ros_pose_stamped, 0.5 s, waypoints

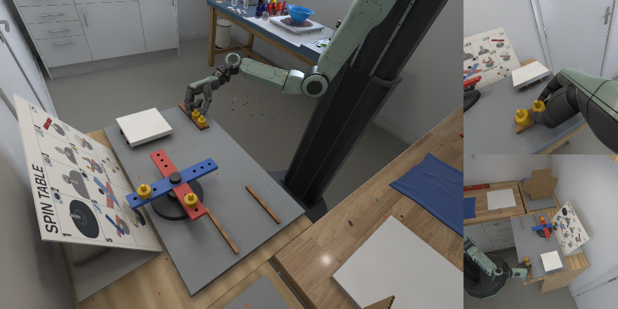R 532 -292 51, 51 58 -64, 75 -66 0, 14, tips 19 33 149, 20 80 151, 8 53 89, -13 48 80. Base. Camera 933 363 606, -49 -50 -71, -79 61 11
pose: {position: {x: 0.5323, y: -0.2923, z: 0.0510}, orientation: {x: -0.825, y: -0.372, z: -0.388, w: 0.177}}
gripper: {position: 0.0144}
thumb: {thumb_x: 0.0193, thumb_y: 0.0329, thumb_z: 0.1492}
index: {index_x: 0.0205, index_y: 0.0802, index_z: 0.1509}
middle: {middle_x: 0.0080, middle_y: 0.0527, middle_z: 0.0895}
ring: {ring_x: -0.0133, ring_y: 0.0484, ring_z: 0.0799}
base: {forward: 0.0000, left: 0.0000, turn_left: 0.000}

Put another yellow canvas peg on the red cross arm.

pose: {position: {x: 0.5326, y: -0.2920, z: 0.0605}, orientation: {x: -0.825, y: -0.372, z: -0.388, w: 0.177}}
gripper: {position: 0.0000}
thumb: {thumb_x: 0.0203, thumb_y: 0.0465, thumb_z: 0.1450}
index: {index_x: 0.0225, index_y: 0.0637, index_z: 0.1458}
middle: {middle_x: 0.0081, middle_y: 0.0523, middle_z: 0.0833}
ring: {ring_x: -0.0133, ring_y: 0.0485, ring_z: 0.0741}
